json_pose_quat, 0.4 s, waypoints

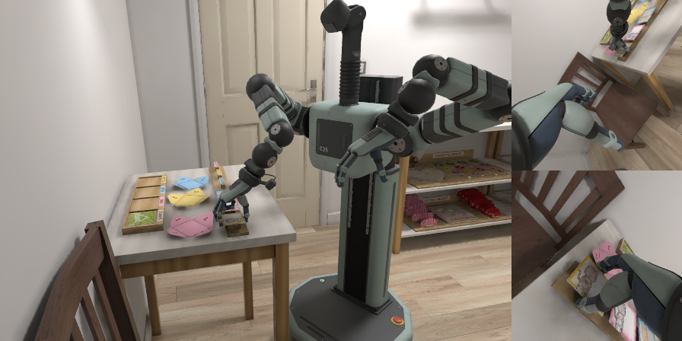R 543 -25 28, 0 -1 -100, 85 -52 0, 56, tips 13 5 105, 20 74 105, 5 73 105, -8 34 54. L 436 305 202, -1 0 -100, -77 64 0, 81, tips 13 10 103, 18 -89 104, 3 -89 105, -11 -90 102. Base. Camera 1106 718 476, -63 -71 -31, -74 67 -3
{"right": {"position": [0.543, -0.025, 0.028], "rotation": [0.001, 0.871, 0.491, -0.003], "gripper": 0.056, "thumb": [0.013, 0.005, 0.105], "index": [0.020, 0.074, 0.105], "middle": [0.005, 0.073, 0.105], "ring": [-0.008, 0.034, 0.054]}, "left": {"position": [0.436, 0.305, 0.202], "rotation": [0.004, 0.425, -0.905, -0.001], "gripper": 0.081, "thumb": [0.013, 0.010, 0.103], "index": [0.018, -0.089, 0.104], "middle": [0.003, -0.089, 0.105], "ring": [-0.011, -0.090, 0.102]}, "base": [0.000, 0.000, 0.000]}

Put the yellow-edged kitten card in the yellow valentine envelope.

{"right": {"position": [0.542, -0.029, 0.051], "rotation": [0.001, 0.865, 0.502, 0.001], "gripper": 0.050, "thumb": [0.013, 0.008, 0.105], "index": [0.020, 0.071, 0.105], "middle": [0.005, 0.072, 0.105], "ring": [-0.008, 0.035, 0.052]}}
